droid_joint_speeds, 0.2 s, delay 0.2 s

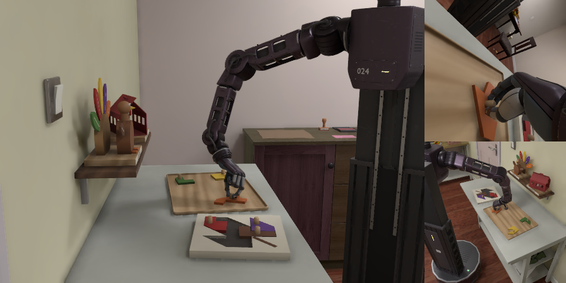R joints 45 72 -115 72 -6 43 2, 272 -379 29, 33 8 -94, -23 97 0, 10, tips 13 25 105, 20 48 105, 6 47 106, -8 34 55, -18 33 49. Torso joints 824. Base. Camera 1326 472 489, -73 -65 -21, -67 75 0

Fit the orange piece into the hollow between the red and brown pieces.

[0.31, 0.30, -0.07, 0.43, -0.31, -0.11, 0.33, 1.00, 0.000, 0.000, 0.000, 0.000, 0.000, 0.000, 0.000, 0.000, 0.000, 0.000, 0.000, 0.000, 0.000, 0.000, 0.000, 0.000, 0.000, 0.000, 0.00]
